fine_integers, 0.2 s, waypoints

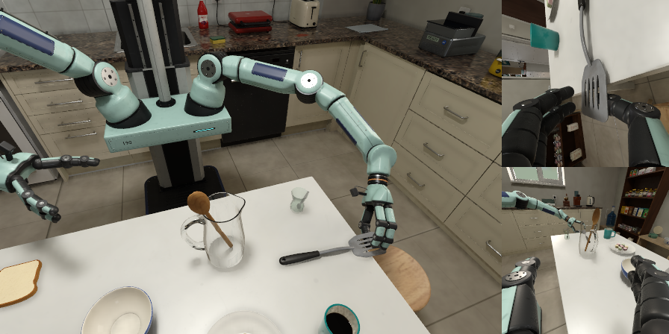R 550 -270 232, 38 88 -29, 91 -40 -3, 152, tips 0 -92 177, 15 90 178, -15 90 178. L 842 521 23, 72 -43 -55, -57 9 -82, 37, tips 0 30 177, 15 -29 178, -15 -29 178. Camera 1151 3 720, -71 25 -66, 32 95 2
55027,-26985,23158,-17695,-11276,-12834,15230,0,-9175,17672,1517,9013,17823,-1517,9013,17823,84236,52070,2281,-14397,20147,-12296,3678,0,3043,17678,1517,-2879,17813,-1517,-2890,17786

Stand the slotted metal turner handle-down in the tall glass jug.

55013,-26984,23168,-17697,-11275,-12834,15230,0,-9174,17672,1517,9012,17824,-1517,9012,17824,84168,52043,2770,-14396,20152,-12306,2826,0,2551,17678,1517,-2389,17813,-1517,-2453,17786
